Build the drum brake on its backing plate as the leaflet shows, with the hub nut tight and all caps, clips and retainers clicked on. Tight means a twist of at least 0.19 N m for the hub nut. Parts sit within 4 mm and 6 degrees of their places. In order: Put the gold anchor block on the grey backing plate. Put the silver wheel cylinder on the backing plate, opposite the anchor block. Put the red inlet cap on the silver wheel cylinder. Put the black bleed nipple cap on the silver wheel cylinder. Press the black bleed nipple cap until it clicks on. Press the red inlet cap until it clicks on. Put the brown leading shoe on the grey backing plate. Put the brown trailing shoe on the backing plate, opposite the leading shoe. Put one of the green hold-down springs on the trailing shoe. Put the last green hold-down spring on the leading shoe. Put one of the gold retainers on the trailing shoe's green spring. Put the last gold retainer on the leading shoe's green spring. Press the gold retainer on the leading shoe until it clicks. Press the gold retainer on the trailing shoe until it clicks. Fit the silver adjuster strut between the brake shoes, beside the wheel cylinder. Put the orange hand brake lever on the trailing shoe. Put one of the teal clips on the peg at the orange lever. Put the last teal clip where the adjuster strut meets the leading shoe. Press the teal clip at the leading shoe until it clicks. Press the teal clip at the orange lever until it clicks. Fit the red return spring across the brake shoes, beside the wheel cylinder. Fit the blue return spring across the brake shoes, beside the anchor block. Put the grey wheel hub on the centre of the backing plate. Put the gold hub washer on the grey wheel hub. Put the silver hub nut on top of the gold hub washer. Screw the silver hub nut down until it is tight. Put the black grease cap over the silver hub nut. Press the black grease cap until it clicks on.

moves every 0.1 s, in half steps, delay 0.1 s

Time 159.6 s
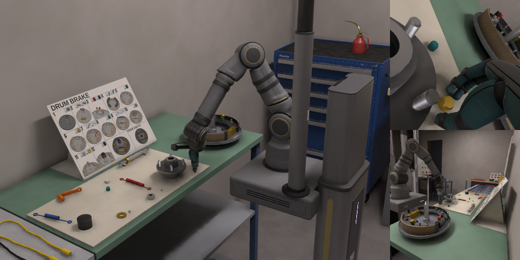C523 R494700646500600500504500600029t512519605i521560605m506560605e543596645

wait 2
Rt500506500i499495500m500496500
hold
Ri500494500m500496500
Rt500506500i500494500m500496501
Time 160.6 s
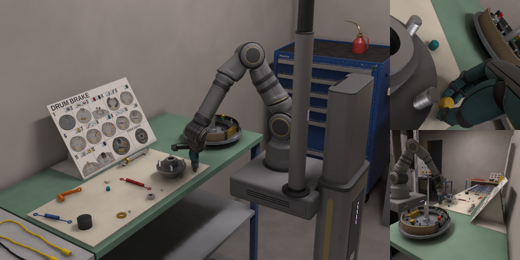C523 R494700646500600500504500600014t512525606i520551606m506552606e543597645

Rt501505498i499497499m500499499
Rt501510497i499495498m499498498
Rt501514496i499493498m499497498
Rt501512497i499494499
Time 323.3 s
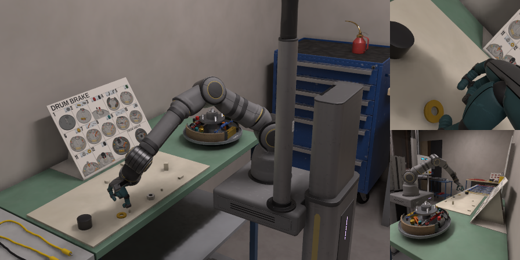C523 R435693571499600500432500573026t513512591i513567591m505536562e507614604

hold
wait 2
R502522503
R504544505e486520501
R504558505
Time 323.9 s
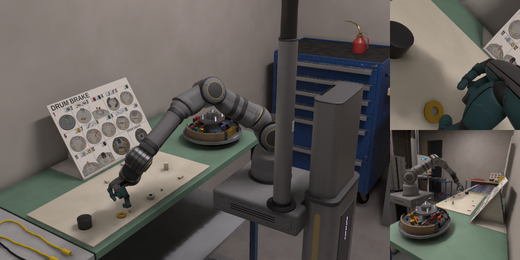C523 R435694572499600500432500573026t513512591i513567591m505536562e507614604

R502556503
R501544502
R503532500
R501520502
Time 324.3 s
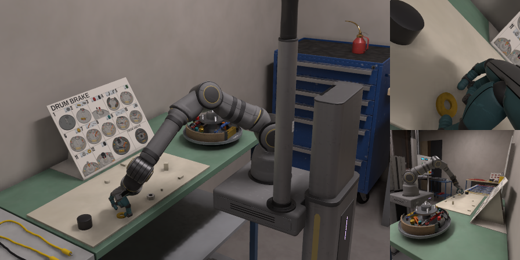C523 R435702572499600500432500573026t513512591i513567591m505536562e505618604

R501514502
R500510503
hold
hold
hold
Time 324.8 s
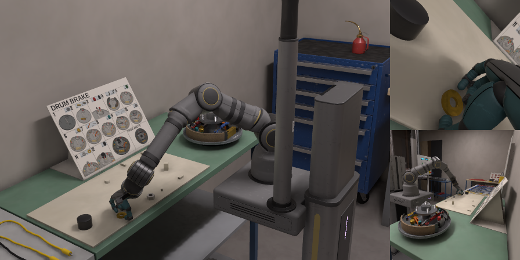C523 R435704572499600500432500573026t513513590i513567591m505536562e504619603

Rt501505500i500495501
hold
hold
R503504500i501495500
hold
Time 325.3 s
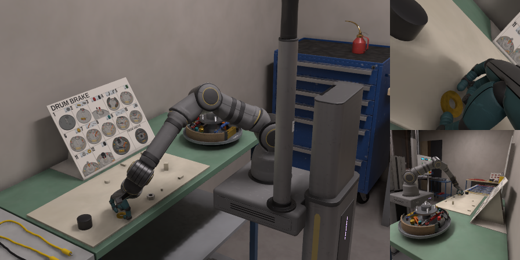C523 R435704572499600500432499574022t513516590i513564591m505536562e504619603

Rt500499500
Rt499496500i500496501
Ri500496501
hold
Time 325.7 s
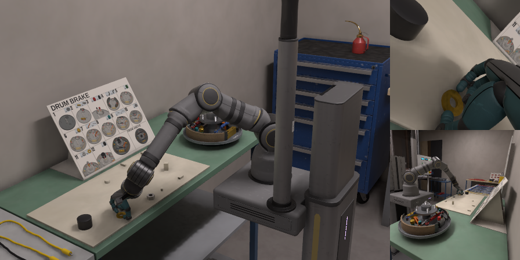C523 R435704572499600500432499573020t513517590i514562591m505536562e504619603

Rt500498500i500495500
hold
hold
Ri500495500
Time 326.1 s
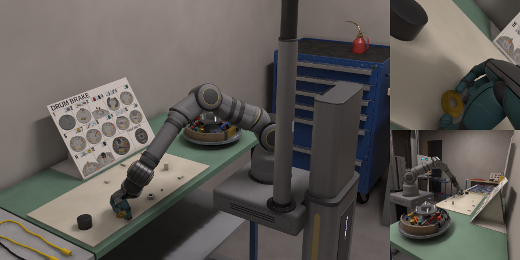C523 R435704572499600500432499573022t513514590i514559591m505536562e504619603

hold
hold
Ri500496500
Ri500496501
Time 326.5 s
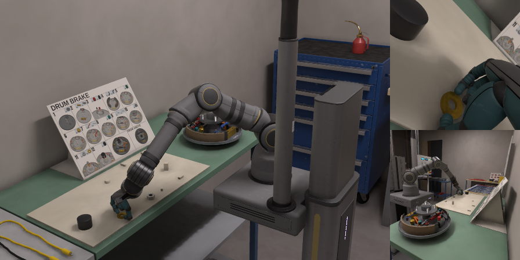C523 R435704572499600500432499573020t513514590i514556591m505536562e504619603

Ri500496501
Rt501500500i500499500
Rt500503500i500498499m500500498
Rm500500497
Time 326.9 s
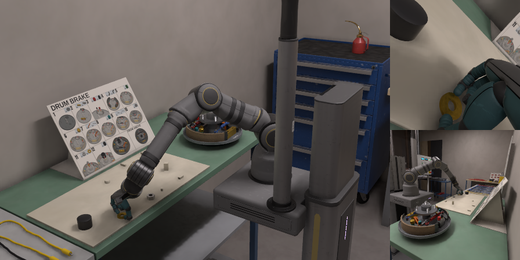C523 R435704572499600500432499573019t513513590i515554591m505536562e504619603

Rt500503500i500497499
Rm500500497
Rt501502500i501496499m500500497
hold
hold
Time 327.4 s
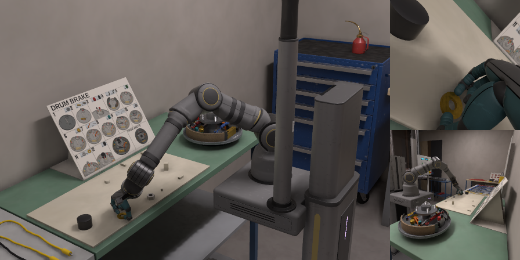C523 R435704572499600500432499573017t513516590i515555591m505537558e504619603

R500496503m500501498
R500488503
R500480503
R500472503t500502499i501494498
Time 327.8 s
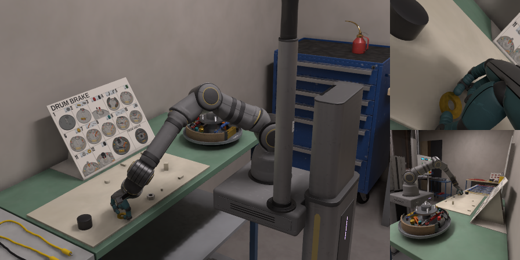C523 R435704572499600500432500573017t514516591i515554591m505537555e504619603

R502462503t499503499i500495499
R501454502
R501460502
hold
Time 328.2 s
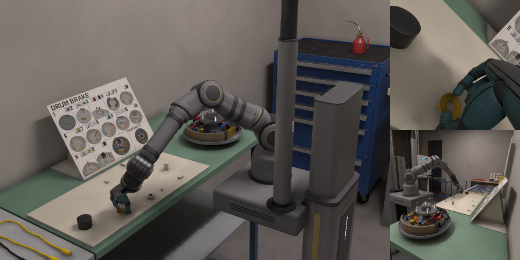C523 R436698572499600500432500573016t514517591i514554592m505537555e506617604

hold
hold
hold
hold
R509492518
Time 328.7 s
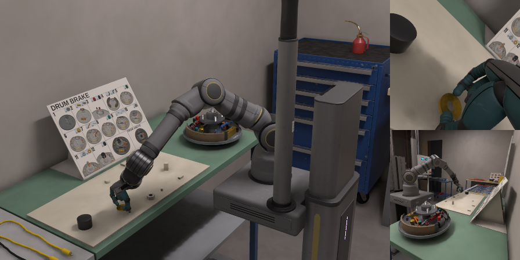C523 R435696572499600500432500573016t514517591i514554592m505537555e506615604

R518486537
R531476564
R538470586
R536464603498500501500e554438557
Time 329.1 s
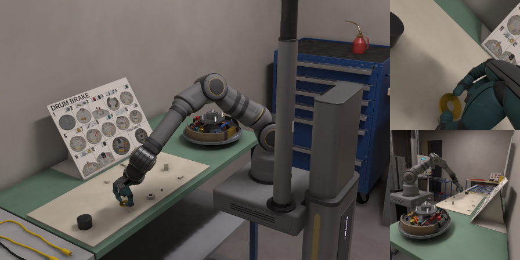C523 R438694577499600500432499573016t514517591i514554592m505537555e509612607

R525460612
R503456616498500501500
R483456616
R471458617498500501500
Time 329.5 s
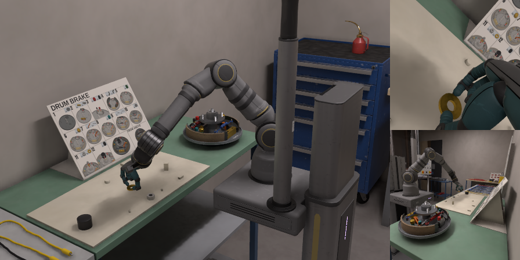C523 R441688593498600499432499573016t514517591i514554592m505537555e517603615

R468462620
R469466621500500503500
R474468623
R480470626
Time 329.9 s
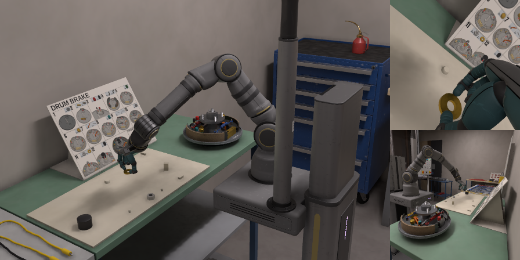C523 R437683611498600498432500573016t514517591i514554592m505537555e521600621

R486472629500500503500
R493476629
R498478630
R503478629500500503500
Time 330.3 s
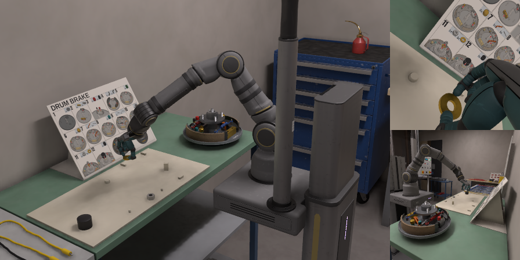C523 R434679629497600498432499573016t514517591i514554592m505537555e525599626

R510480628
R516482629e528496539
R523482629500500503500
R529482627
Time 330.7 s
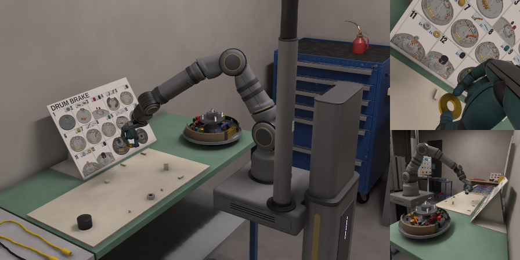C523 R435676648496600498432499573016t514517591i514554592m505537555e528598631

R535484624
R541484622
R545486622
R551486620498502501500
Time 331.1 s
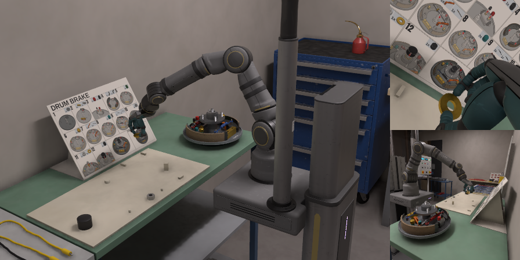C523 R440674667495600498432498573016t514517591i514554592m505537555e533597636

R557486617
R563486613
R568486609500500503500
R573488605e548502534
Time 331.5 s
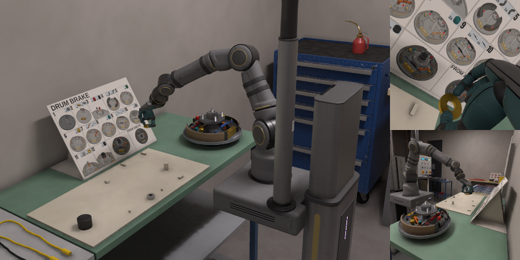C523 R449672684495600497432499574016t514517591i514554592m505537555e538597641

R579488603
R584488600
R588488596
R592488591498500501500
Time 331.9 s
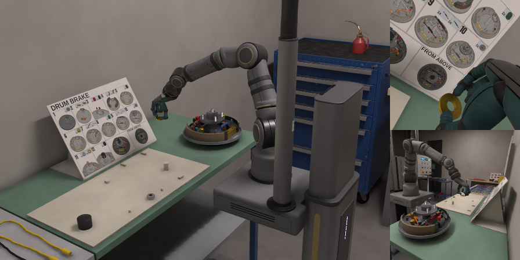C523 R460670699494600497432498573016t514517591i514554592m505537555e545597645

R597488587
R600488582500500503500
R604486577
R607486571500500503500
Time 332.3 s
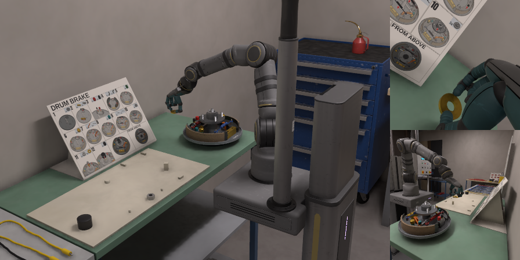C523 R475669712493600497432498573016t514517591i514554592m505537555e554598649

R611488566e572514515
R613488559
R616488553498500501500
R618490539
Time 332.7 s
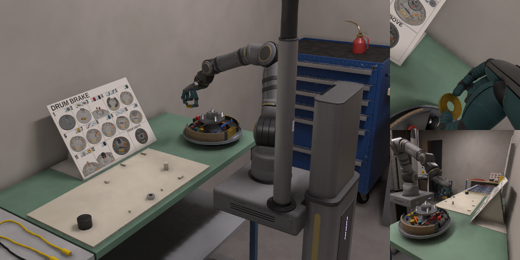C523 R491667722492600496432497573016t514517591i514554592m505537555e564599651

R615492523
R598504506498500501500
R572514493
R543516490498500501500
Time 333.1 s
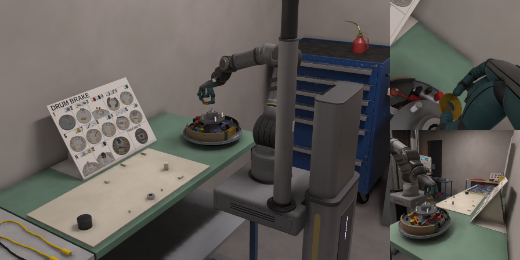C523 R508666726492600496432497573016t514517591i514554592m505537555e575600649

hold
R508506497
Rt498502498i501494497
hold
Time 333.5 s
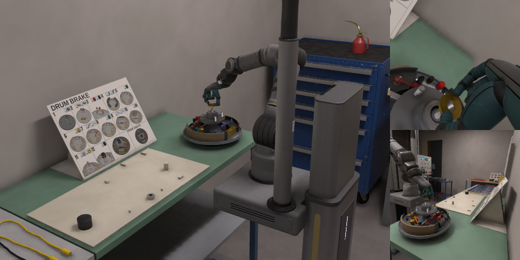C523 R512668724491600496432497573016t514517591i514554592m505537555e578600647

hold
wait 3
R497500500
hold
hold
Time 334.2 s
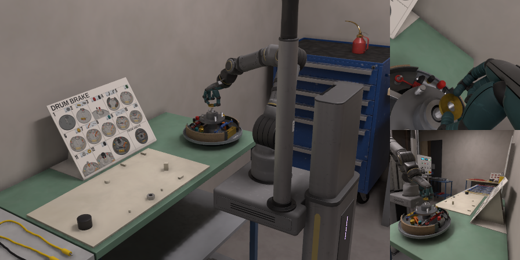C523 R512668724491600495432497573016t512517591i514554592m505537555e578600647

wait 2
R502506499
R503512500501500502500
R503520500
R503524500t500502499
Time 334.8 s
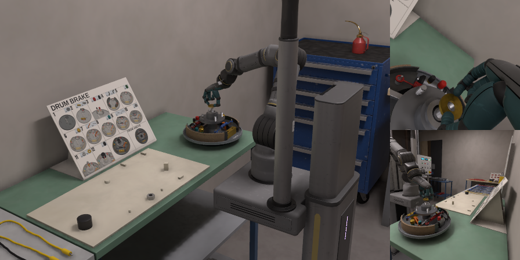C523 R512669724491600495432497573016t512517591i514554592m505537555e578600647

R500524500
R499522498
R497520500
R498518501
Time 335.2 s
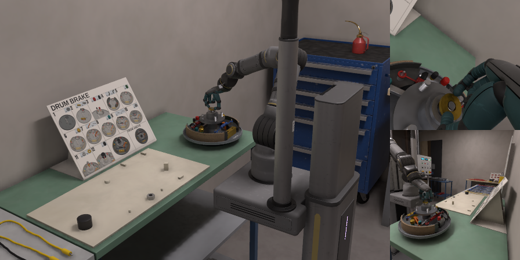C523 R512673724490599496432497573016t512517591i514554592m505537555e579601648

R500514500
hold
hold
hold
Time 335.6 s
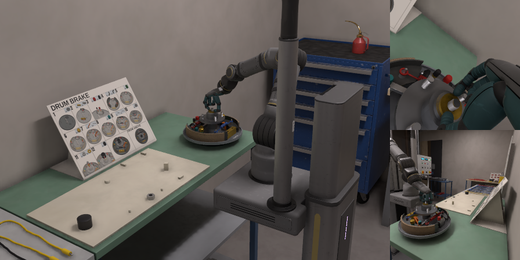C523 R512675724490599496432496573016t513517591i514554592m505537555e579602649

Rt500501499i501496498
Rt500501500i500498500
R498502501t500499500i500501500
Rt500498500
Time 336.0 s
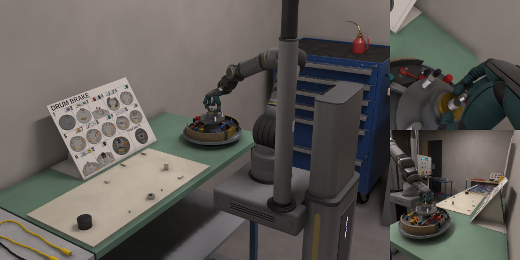C523 R512675724491599496432497573017t513517591i515555592m505537555e579602649

Rt500497500i500502500
Rt500497500i500503500
Rt498495501i499508500m500500501
Rt500493501i499512499m500499504
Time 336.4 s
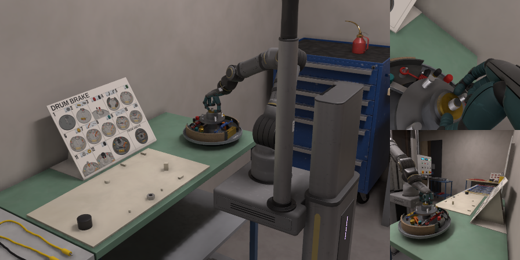C523 R512675724490599496432497573020t513514591i514556592m505537555e579602649

Rt499496500i499510499m500500505
Rt500500499m500500505
R500494500t501502499m500500504
R500470500
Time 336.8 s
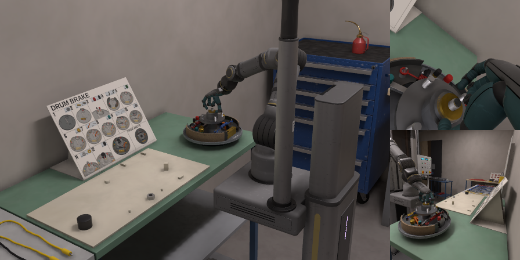C523 R512675724490599496432496573030t512509591i513568591m505537560e579602649

R500446500
R498446501
hold
hold
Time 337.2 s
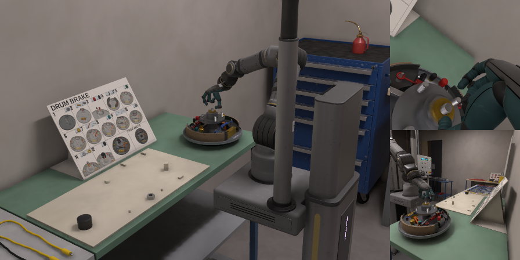C523 R512669724490599496432496573029t513511590i513568591m505537562e579600647

hold
R500498500
hold
hold
Rt501499503i500502504m500500504
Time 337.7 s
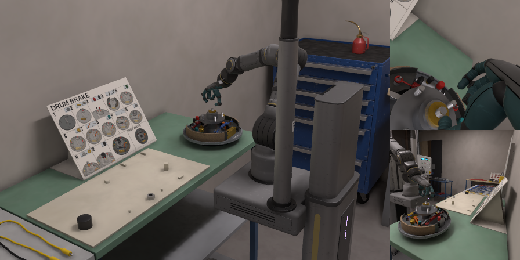C523 R512668724490599496432496573029t513511590i513568591m505537562e578600646

Rt503493509i501509511m499504519
Rt500486513i504516513m499524537
Rt498481510i505517509m500544538
Rt499486505i505511503m501545525
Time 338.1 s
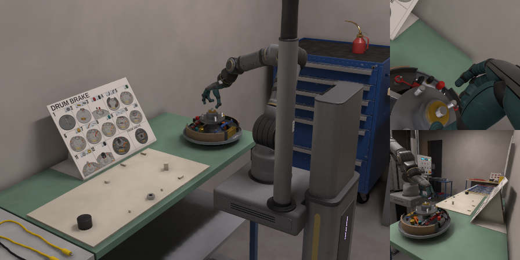C523 R512668724490599496432496573049t514502601i515582604m504546590e578600646

Rt499491500i504504500m501534508
Ri502501500m501517500
hold
R493498500t500503501i501497501m500497500
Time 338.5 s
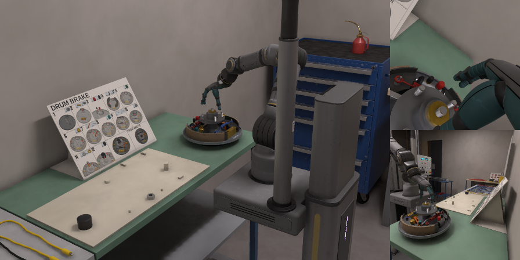C523 R512668724490599496432496573081t513490603i520588605m505588605e578600646

R464490505499492498500t500509501i500491501m500489500
R429482506500482497500t500511501i500488501m500487500
R396486489502474496500t500512500i500490500m500488500
R376498466504470495500t500511500i500491499m500488500e454512538
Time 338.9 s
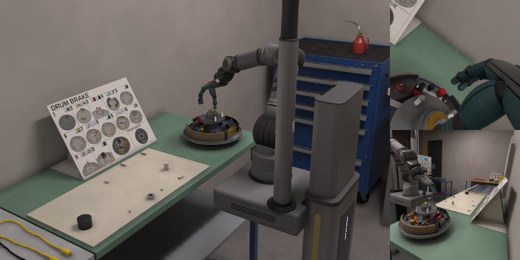C523 R507666724491600495429497570066t513499605i520578606m505578605e577601648

R368508442504470495500t500512500i500490499m500488500
R365514429504474495500t500512500i500490500m500495500
R367516418502476496500t500505500i500495500m500495500
R370516413503478498500t500504500i500496500
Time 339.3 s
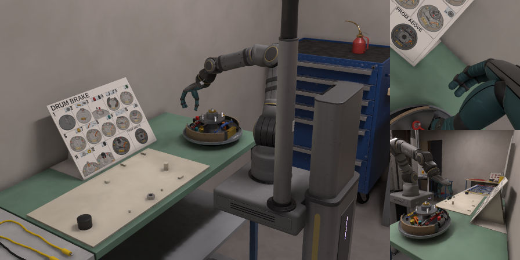C523 R487667717495600496419498559042t513512605i520567605m505567605e569602653

R373514406503480498500i500499500m500498500
R379514401503484498500t501513498i500493499m500493498
R383512396502486499500t500502500i500499500m500499500
R389512391502486499500t501512498i500493499m500494499
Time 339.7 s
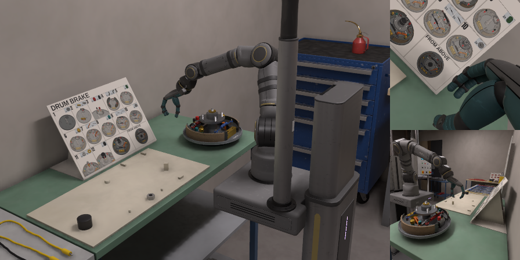C523 R469669703497600497414499550031t513518604i520562605m505562604e558601653

R394510385502488499500t499495501i500502501m500503501
R401512380502488499500i500502500e437494473
R407512375502490499500t499493501e439494469
R414512372502490499500e442496467
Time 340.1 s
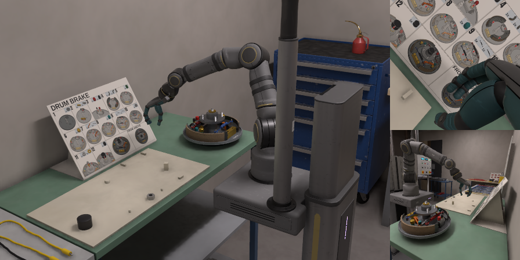C523 R453671686498600498411499545033t513517605i520563605m505563605e548599650

R421514367502490499500e442494461
R428514363e444494457
R435514359503492500500e449496453
R442514355501492502500e451496452
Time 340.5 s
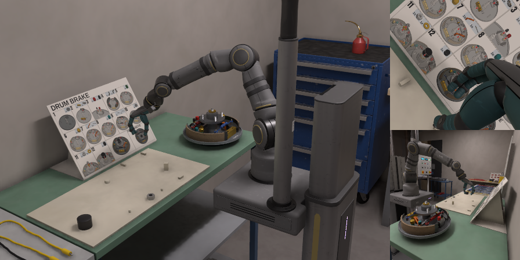C523 R441673666499600498409500541036t512515605i520564605m505564605e539599644

R451516354500492500500
R460516352500492500500
R477518351
R494520351502494499500
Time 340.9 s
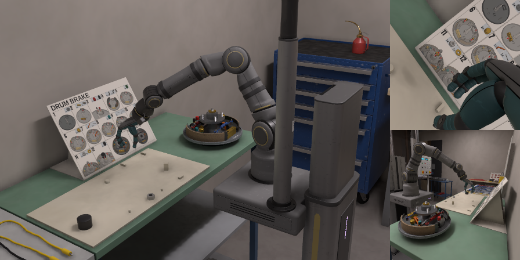C523 R433676644499600499407500537036t512515605i520564605m505564605e532598637

R519520354
R542522357502494499500
R564522363
R579526369500496500500
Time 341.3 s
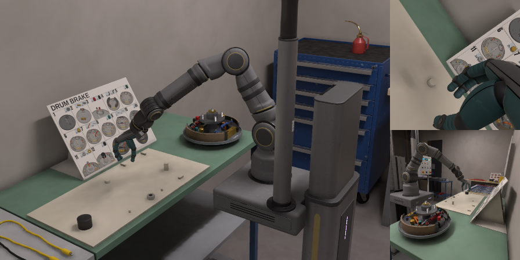C523 R435679622500600500406500535036t512515605i520564605m505564605e529596628

R592528380500496500500
R599532392
R592540412
R577546436499498498500
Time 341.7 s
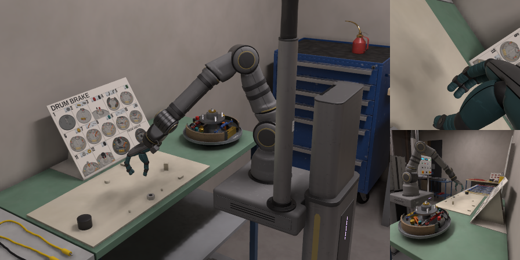C523 R449683603499600500405499533036t512515605i520564605m505564605e535592619

R551538461
hold
hold
hold
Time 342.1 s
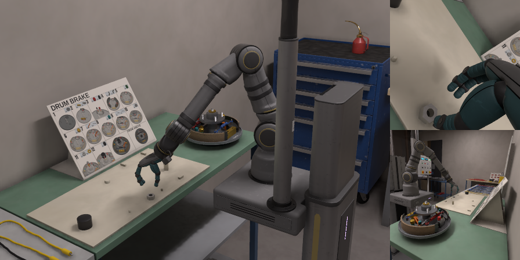C523 R456689597500600500405500532036t512515605i520564605m505564605e537591615

hold
R501500502
hold
R501502502
R501520502
R501540504e469514511
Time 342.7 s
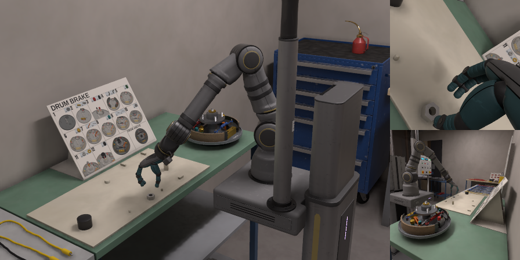C523 R457689597500600499405500532036t512515605i520564605m505564605e537591615

R501554504
R501554504
R501546502
R501538502
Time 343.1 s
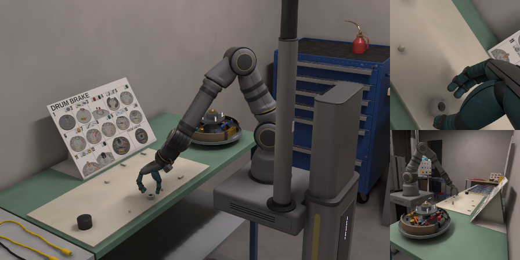C523 R457696597500600500405500532036t512515605i520564605m505564605e532593617

hold
R501514502
hold
hold
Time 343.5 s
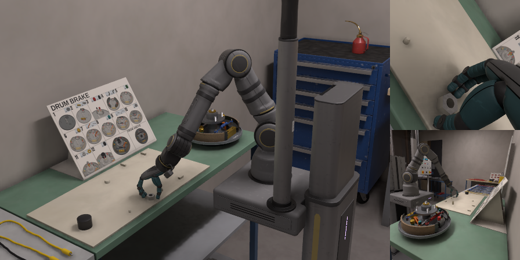C523 R457700597500600500405500532036t512515605i520564605m505564605e529595617

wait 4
R501498504
hold
hold
hold
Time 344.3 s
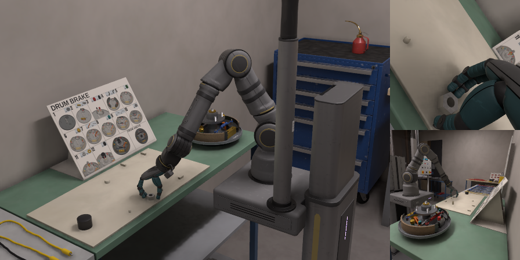C523 R457700597500600499405500532036t512515605i520564605m505564605e529595617

hold
Rt500507500i500496500m500495500
hold
Rt500507500i500496500m500495500
Rt500506500i500496500m500495500
Rt500505500i500496500m500495500
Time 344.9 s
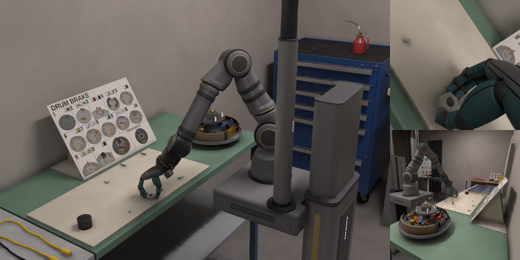C523 R457700597500600499405500532026t513521605i520560605m505559605e529595617

Rt500505500i500496500m500495500
Rt500500499i500498501m500501500
Rt500505498i500499500m500498499
Rt501509497i500498499m500496498
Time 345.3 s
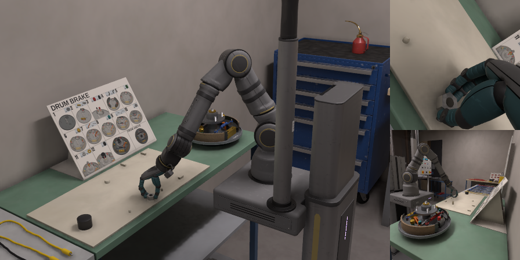C523 R457700597500600500405500532021t513523605i520557605m505557606e529595617

Rt501513497i499496499m500494498
Rt501511497i499496499m500494498
hold
Ri500495499
